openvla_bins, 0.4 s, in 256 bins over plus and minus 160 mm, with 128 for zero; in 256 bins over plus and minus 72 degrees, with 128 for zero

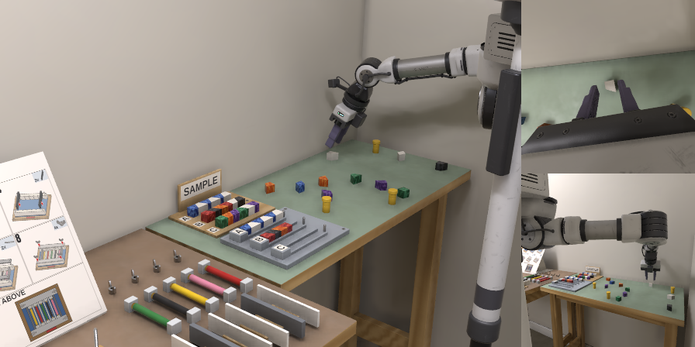R 201 -90 2018, -36 76 55, 55 -30 78, 35. Base. Camera 701, 1 -93 -36

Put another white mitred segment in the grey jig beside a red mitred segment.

128 133 130 128 128 128 81 128 128 128
